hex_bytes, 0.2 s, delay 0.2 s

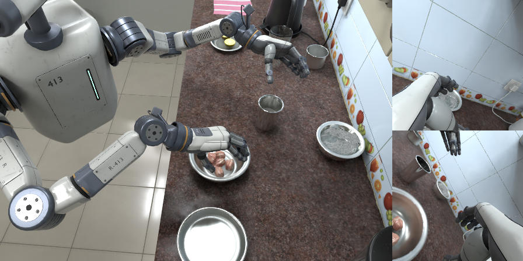R 75 634 404, 43 88 -19, 86 -34 39, 65, tips 15 7 124, 21 86 125, 4 87 126, -13 88 122, -26 84 111. L 256 559 633, 24 42 -88, -97 5 -24, 89, tips 15 5 125, 21 -99 126, 4 -99 126, -12 -100 122, -27 -97 106. Camera 804, 0 79 62, 100 0 0

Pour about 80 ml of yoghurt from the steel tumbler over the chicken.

6877F277980F7E28C553F8008008008008008008008008008008008008008008005C68237A57527F9821101800800800800800800800800800800800800800800800
